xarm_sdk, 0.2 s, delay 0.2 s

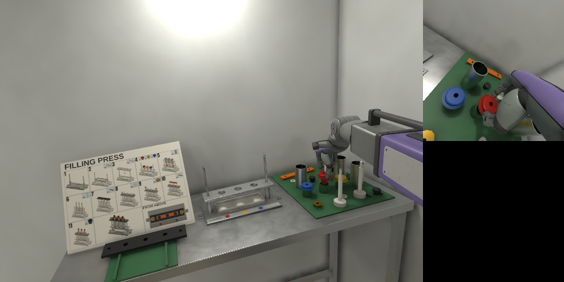R 726 -128 945, 0 0 -100, 98 -17 0, 14, tips 15 23 122, 15 70 123, 6 34 80, -9 30 73, -18 31 65. Base. Camera 8 356 1366, 95 -12 -29, -16 -98 -14
arm.set_servo_cartesian([726.1, -128.5, 945.4, 179.7, -0.1, 80.1])
arm.set_gripper_position(128)
arm.move_thumb(15.0, 23.1, 121.7)
arm.move_index(15.1, 70.3, 122.6)
arm.move_middle(6.4, 33.9, 80.3)
arm.move_ring(-8.5, 30.0, 72.9)
arm.move_little(-17.6, 31.1, 64.7)
base.move(0.0, 0.0, 0.0)

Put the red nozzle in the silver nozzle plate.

arm.set_servo_cartesian([728.9, -98.5, 1032.1, 179.7, -0.1, 80.1])
arm.set_gripper_position(0)
arm.move_thumb(16.5, 40.6, 117.7)
arm.move_index(17.1, 52.8, 120.0)
arm.move_middle(6.5, 32.3, 73.9)
arm.move_ring(-8.4, 28.4, 66.9)
arm.move_little(-16.6, 31.2, 60.2)
base.move(-0.1, -0.1, 0.0)
